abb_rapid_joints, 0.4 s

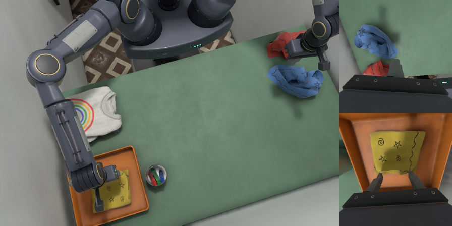R joints 41 60 49 59 -63 77 4, 586 -416 61, 0 -1 -100, 2 -100 1, 72. L joints -16 15 -34 109 -13 54 -19, 393 330 172, 0 0 -100, -17 -99 0, 0. Torso joints 494. Base. Camera 653 -196 984, -24 7 -97, 29 96 0
T_ROB_R: MoveAbsJ [41.4,60.5,48.8,59.1,-63.3,77.1,3.7], vmax, fine, tool0;
T_ROB_R: g_MoveTo 72.3;
T_ROB_L: MoveAbsJ [-16.3,14.7,-34.4,108.8,-13.2,53.7,-19.0], vmax, fine, tool0;
T_ROB_L: g_MoveTo 0.0;
Set_torso [494.1];
Set_base [0.0,0.0,0.0];

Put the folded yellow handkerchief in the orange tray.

T_ROB_R: MoveAbsJ [41.9,63.3,47.4,58.5,-63.9,74.1,8.2], vmax, fine, tool0;
T_ROB_L: MoveAbsJ [-16.2,14.8,-34.4,108.9,-13.2,53.6,-19.0], vmax, fine, tool0;
T_ROB_L: g_MoveTo 4.1;
